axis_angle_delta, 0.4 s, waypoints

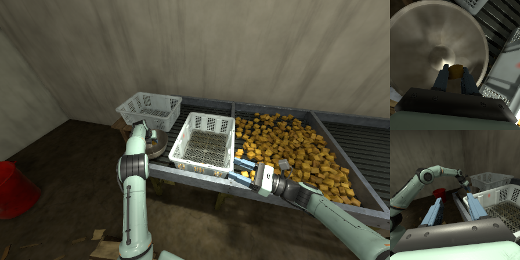R 349 -19 376, 15 99 -3, 99 -15 1, 57. L 544 500 150, 40 10 -91, 43 -90 9, 31. Camera 35 27 809, 71 24 -66, 33 -95 0

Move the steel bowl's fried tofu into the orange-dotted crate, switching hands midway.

right position: 2.2 2.3 -2.3; rotation: 0.96 0.18 -0.23 5.2
left position: -2.3 -5.1 7.8; rotation: -0.97 -0.08 -0.22 17.2; gripper: 3.0
